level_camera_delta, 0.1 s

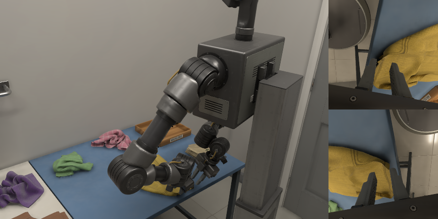R 180 901 1212, -42 90 9, 57 34 -74, 26. L 98 900 1140, -3 91 42, -64 -34 69, 26. Base. Camera 1755, 2 41 91, 100 -4 0

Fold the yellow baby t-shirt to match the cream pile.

R500500500 L500500500 B500500508
